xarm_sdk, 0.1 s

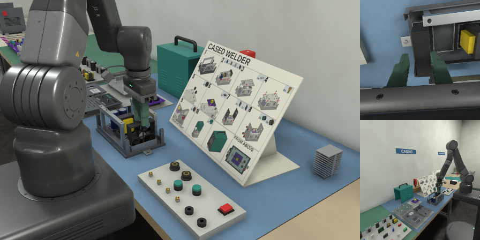R 344 168 900, 1 0 -100, 2 100 0, 33. Base. Camera -75 -642 1339, 51 74 -44, 83 -56 0
arm.set_servo_cartesian([343.8, 168.3, 900.4, 180.0, 0.6, 178.8])
arm.set_gripper_position(254)
base.move(0.0, 0.0, 0.0)

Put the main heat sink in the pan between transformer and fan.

arm.set_servo_cartesian([343.5, 141.7, 928.9, 180.1, 0.5, 172.7])
arm.set_gripper_position(563)
base.move(-0.1, 0.1, 0.0)
